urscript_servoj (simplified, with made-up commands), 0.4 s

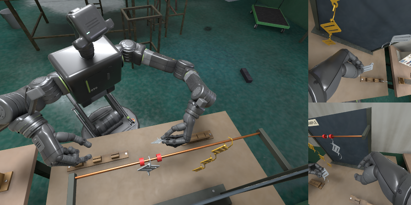R joints 118 74 -61 131 82 -79 104, 473 -224 324, 34 62 -71, 87 -49 0, 10, tips 15 29 124, 16 64 125, 7 44 74, -10 40 66, -21 39 59. L joints 94 32 -59 80 109 -70 63, 582 12 226, -49 -78 -39, -83 28 48, 0, tips 15 -40 125, 21 -53 126, 4 -54 126, -13 -47 121, -27 -49 109. Torso joints 128. Base. Camera 712 -201 778, -42 44 -80, 69 72 4
right: servoj([2.0611, 1.2953, -1.0678, 2.2778, 1.4230, -1.3788, 1.8147])
right: rq_move(229)
right: set_thumb([0.015, 0.029, 0.124])
right: set_index([0.016, 0.064, 0.125])
right: set_middle([0.007, 0.044, 0.074])
right: set_ring([-0.010, 0.040, 0.066])
right: set_little([-0.021, 0.039, 0.059])
left: servoj([1.6491, 0.5549, -1.0377, 1.4012, 1.8942, -1.2233, 1.0969])
left: rq_move(255)
left: set_thumb([0.015, -0.040, 0.125])
left: set_index([0.021, -0.053, 0.126])
left: set_middle([0.004, -0.054, 0.126])
left: set_ring([-0.013, -0.047, 0.121])
left: set_little([-0.027, -0.049, 0.109])
set_torso([0.128])
set_base([0.000, 0.000, 0.0000])

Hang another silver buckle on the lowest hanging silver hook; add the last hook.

right: rq_move(227)
right: set_index([0.015, 0.064, 0.125])
right: set_middle([0.007, 0.043, 0.074])
left: servoj([1.7119, 0.3627, -1.0820, 1.2394, 1.9154, -1.2276, 1.3223])
left: set_thumb([0.016, -0.049, 0.122])
left: set_index([0.020, -0.046, 0.124])
left: set_middle([0.004, -0.051, 0.125])
set_base([0.000, 0.000, -0.0001])
